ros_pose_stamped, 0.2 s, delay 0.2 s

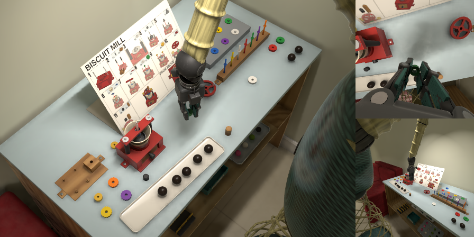R 580 -118 945, 0 -1 -100, -56 -83 1, 20. Base. Camera 146 552 2062, 33 -46 -83, -81 -58 0
pose: {position: {x: 0.5796, y: -0.1181, z: 0.9452}, orientation: {x: 0.956, y: -0.295, z: 0.001, w: 0.003}}
gripper: {position: 0.0199}
base: {forward: 0.0000, left: 0.0000, turn_left: 0.000}

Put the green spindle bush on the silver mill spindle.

pose: {position: {x: 0.6285, y: -0.0434, z: 0.9846}, orientation: {x: 0.956, y: -0.294, z: 0.001, w: 0.001}}
gripper: {position: 0.0000}
base: {forward: -0.0001, left: 0.0000, turn_left: 0.000}
